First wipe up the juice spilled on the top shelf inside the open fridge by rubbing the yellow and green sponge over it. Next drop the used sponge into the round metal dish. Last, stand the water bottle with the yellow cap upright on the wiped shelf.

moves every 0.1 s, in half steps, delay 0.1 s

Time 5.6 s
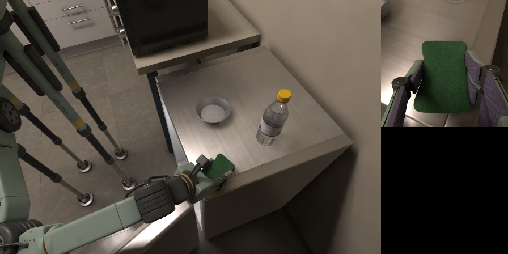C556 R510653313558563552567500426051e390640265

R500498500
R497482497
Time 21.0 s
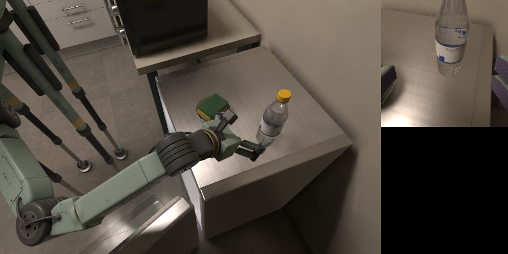C556 R531628331571547552559500420120e408636277

hold
R518514510501500498500
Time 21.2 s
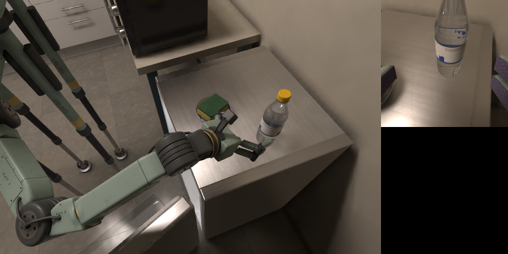C556 R531628331571547552559500419120e408636277

R541526519503500497500e527514527
R562536531503502497500e545516546
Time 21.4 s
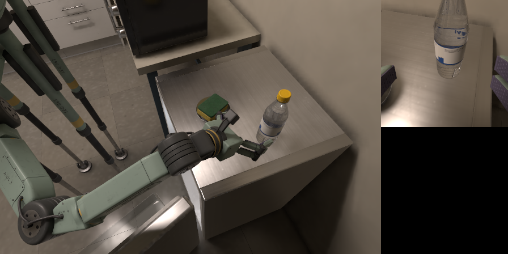C556 R534630333572546552559500419120e408636278

R573536538501502496476
R570532541500502497500
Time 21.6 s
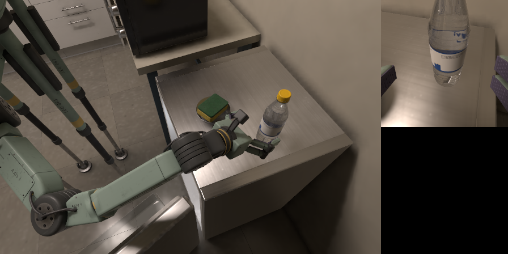C556 R541634336572545553559500419120e413638283

R558526533
R545516527
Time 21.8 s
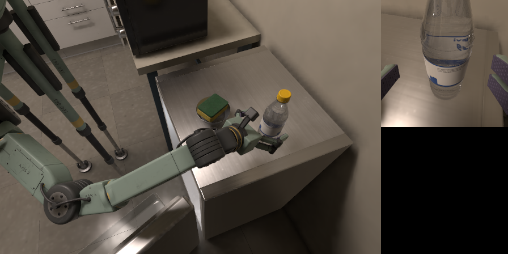C556 R548637340573544552559500419111e418638289

R532510521
R520504514
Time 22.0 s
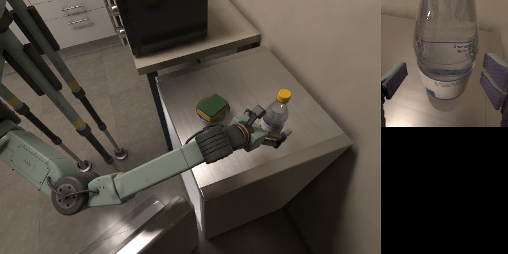C556 R552639343573545552559500419096e422637294

hold
hold
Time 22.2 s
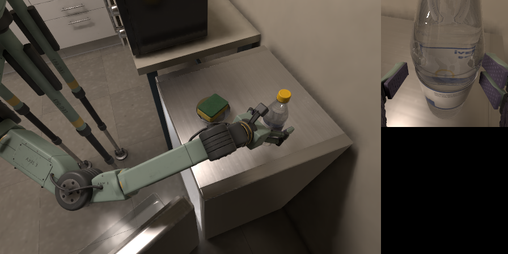C556 R554639344573544552558500419096e423636296

R498500499501500498460
hold
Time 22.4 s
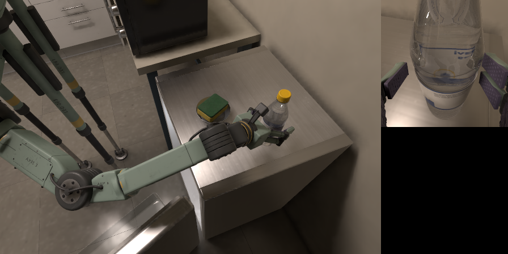C556 R554639344573544552558500419096e423636296

R500500500
hold
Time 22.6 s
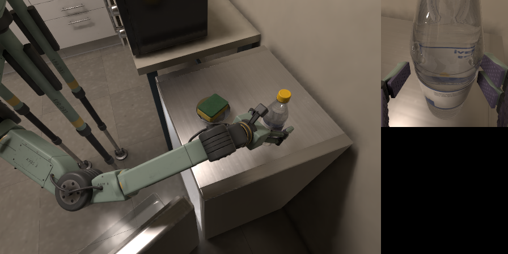C556 R554639344573544552558500419087e423637296

hold
hold
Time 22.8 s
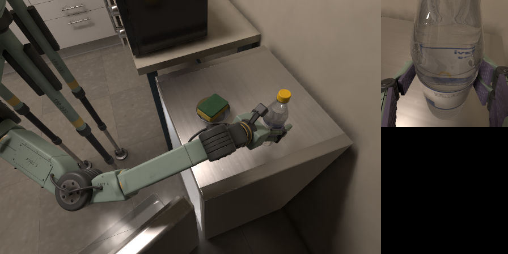C556 R554639344573544552558500419071e423637296

hold
hold
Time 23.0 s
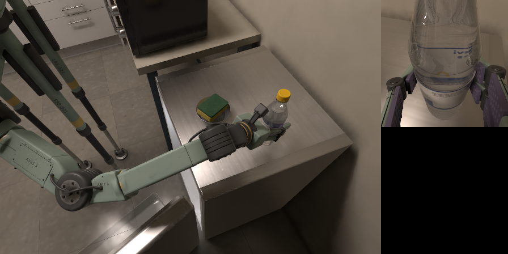C556 R554639344573544552558500419062e423637296

hold
hold
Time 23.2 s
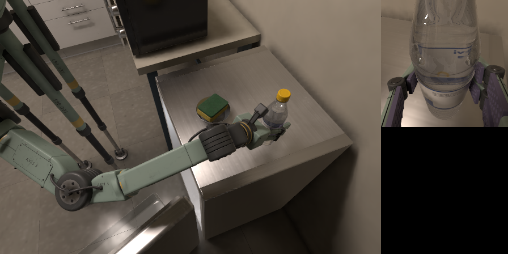C556 R554639344573544552558500419060e423637296

R500496500
R497480497
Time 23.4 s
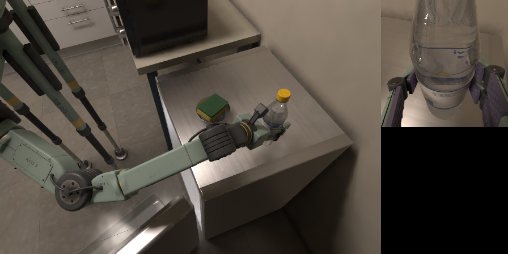C556 R554639344573544552558500419060e423637296

R491460495
R486452491
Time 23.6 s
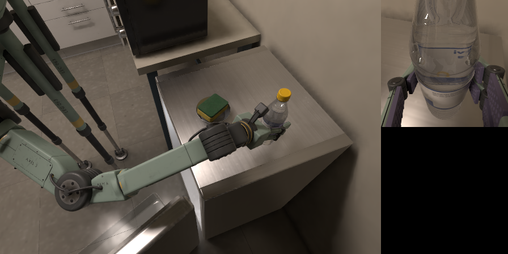C556 R553637344573544552558500419060e423636296

R483460489
R488476493500500500500
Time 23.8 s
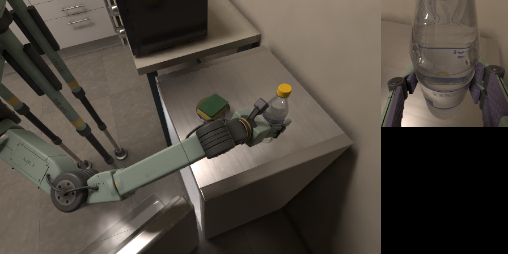C556 R552633343573544552558500419060e423634294

hold
hold
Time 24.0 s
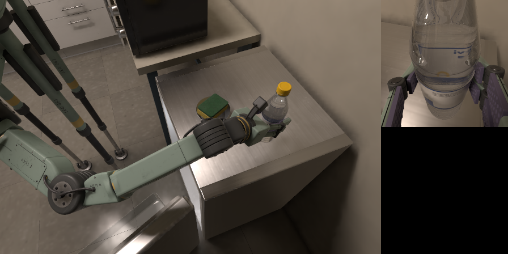C556 R551631342573544552558500419060e422633293

hold
R475494495500502500492
